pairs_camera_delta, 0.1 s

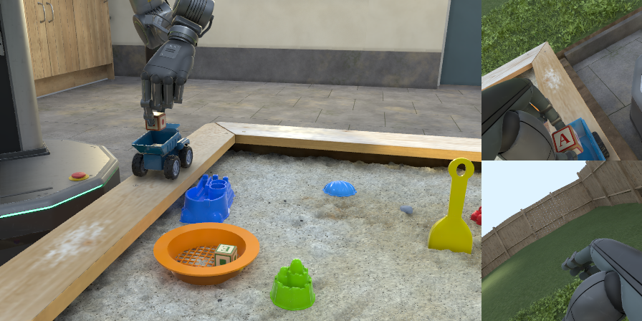R -783 -253 328, 57 48 -67, -69 -17 -70, 114, tips 18 -13 147, 25 124 148, 5 125 149, -15 125 145, -33 123 122. L -183 -97 1000, -15 90 42, 27 -37 89, 17, tips 18 -31 148, 18 -78 149, 8 -54 75, -12 -52 66, -26 -49 61. Camera 658, 0 -95 -32

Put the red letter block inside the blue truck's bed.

R: position x=+0 y=+0 z=+0 rotation rx=-0.1 ry=+0.0 rz=+0.0 | L: position x=+0 y=+4 z=+2 rotation rx=+0.1 ry=-0.2 rz=+0.0 grip=-15 thumb thumb_x=+1 thumb_y=-15 thumb_z=-4 index index_x=+2 index_y=+15 index_z=-4 middle middle_x=+0 middle_y=+1 middle_z=+1 ring ring_x=+0 ring_y=+0 ring_z=+0 little little_x=+1 little_y=+1 little_z=+1
